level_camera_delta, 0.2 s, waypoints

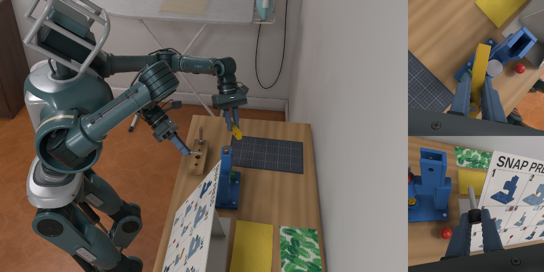R -54 927 1118, 65 62 -44, -11 -50 -86, 15. L 106 923 1249, 15 91 -39, -92 -2 -40, 15. Base. Camera 1173, 0 61 79, 100 -1 0

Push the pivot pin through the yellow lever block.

R500500500500500500485 L491491474500529499485 B500500500
